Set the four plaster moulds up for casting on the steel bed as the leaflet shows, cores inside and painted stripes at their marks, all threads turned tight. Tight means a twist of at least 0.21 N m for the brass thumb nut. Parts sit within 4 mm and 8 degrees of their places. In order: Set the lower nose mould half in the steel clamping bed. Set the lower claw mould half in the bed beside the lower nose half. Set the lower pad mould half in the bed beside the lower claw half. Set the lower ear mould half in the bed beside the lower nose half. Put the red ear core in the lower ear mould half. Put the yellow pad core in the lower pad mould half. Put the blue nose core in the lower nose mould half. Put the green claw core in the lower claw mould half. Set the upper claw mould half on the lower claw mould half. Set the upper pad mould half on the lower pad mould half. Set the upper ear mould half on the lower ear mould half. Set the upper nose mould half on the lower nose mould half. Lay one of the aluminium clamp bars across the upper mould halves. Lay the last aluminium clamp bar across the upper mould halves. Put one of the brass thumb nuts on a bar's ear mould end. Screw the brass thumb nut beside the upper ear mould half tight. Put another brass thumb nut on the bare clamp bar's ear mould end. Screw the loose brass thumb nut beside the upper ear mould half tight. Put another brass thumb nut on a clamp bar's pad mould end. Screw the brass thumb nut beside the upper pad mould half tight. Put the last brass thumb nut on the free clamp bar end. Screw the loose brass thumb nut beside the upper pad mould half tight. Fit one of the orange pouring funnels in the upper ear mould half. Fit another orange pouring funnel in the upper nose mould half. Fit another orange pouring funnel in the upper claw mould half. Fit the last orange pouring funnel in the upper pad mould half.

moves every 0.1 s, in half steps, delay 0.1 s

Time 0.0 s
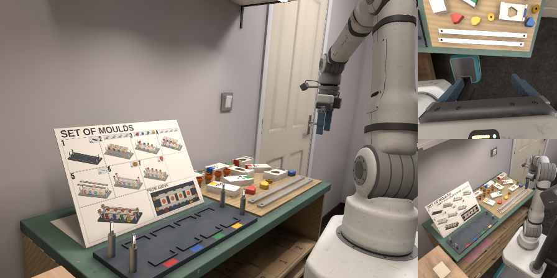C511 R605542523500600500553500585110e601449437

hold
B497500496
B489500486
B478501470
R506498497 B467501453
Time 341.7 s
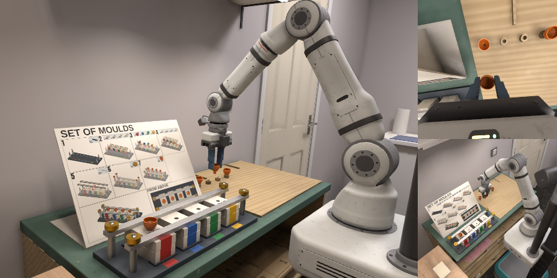C511 R511579515500600500570500572031e566459472

R489488365498496500500
R487492364
R481494364498496500500
R475494363
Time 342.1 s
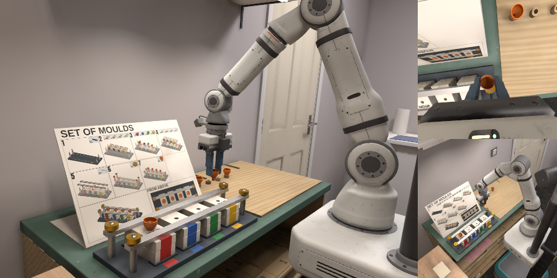C511 R509576486500600500568500574031e570454458

R469498365498496500500
R459500370
R449504373498496500500
R442510381
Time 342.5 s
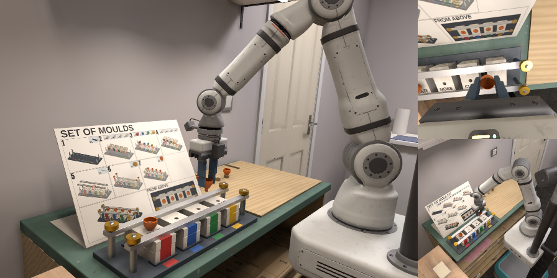C511 R503576459500600500566499575031e569453447

R437516390498498500500
R441518411498498500500
R453522436
R469520461
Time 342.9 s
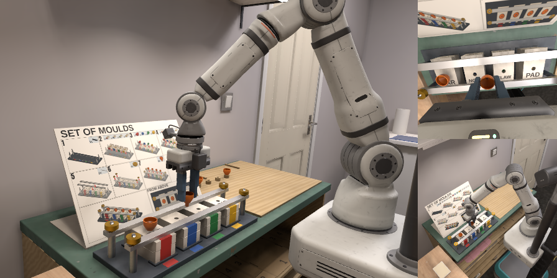C511 R491578437501600500564499576031e559457439

R483514483
R494508496500498500500
R498504500
R498502500500500502500
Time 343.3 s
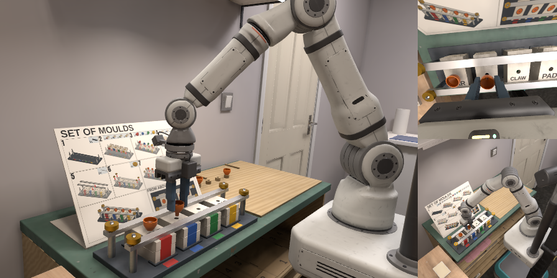C511 R487581432501600500564499577031e554460437

hold
hold
hold
hold
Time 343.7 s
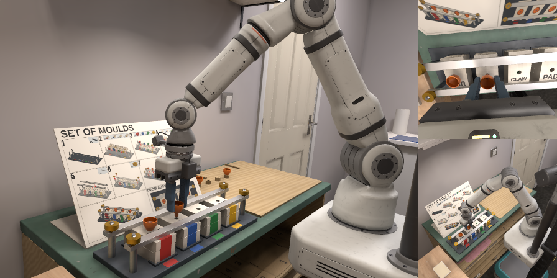C511 R486582431500600500564500577031e554460437

hold
R502500500500500498500
R500502500498500496500
R498504500
R498504502
R502506500
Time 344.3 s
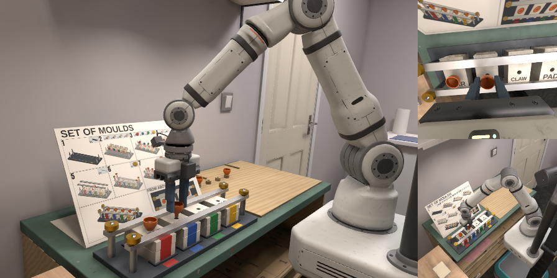C511 R486582431502600499564499577031e553461437

R502508500
R500510500
R500510500
R500510500
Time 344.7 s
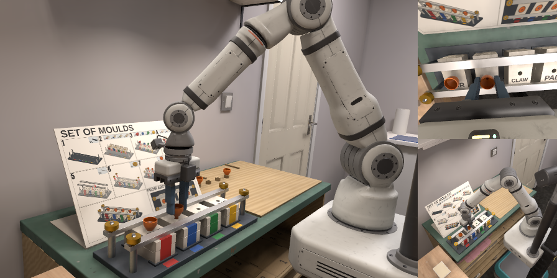C511 R486584432502600499564499577031e552461437

R500510500
R500508500
hold
hold
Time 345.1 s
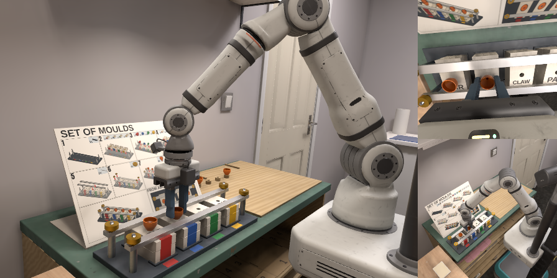C511 R486586432502600499564499577031e551462437

R500500500500500500510
hold
hold
hold
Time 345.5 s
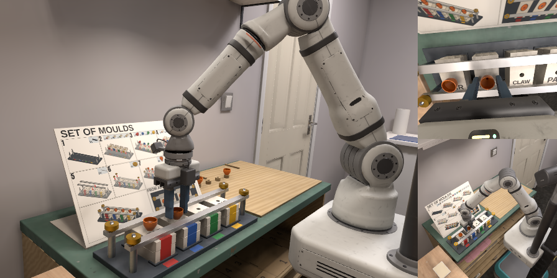C511 R486586432502600499564500577041e551462437

R500496500
R500478500
R501456506
R511436537
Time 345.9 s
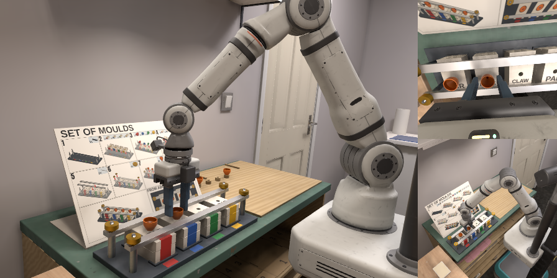C511 R486583432502600499564500577041e552461437

R522430574500502500500
R529444605
R534466621500504500500
R537486630
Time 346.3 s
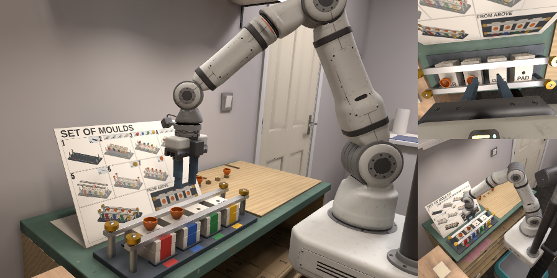C511 R491570448501600499565500576041e562456443

R539494634502504500500
R539500634502504500500
R537504632502504500500
R537510632
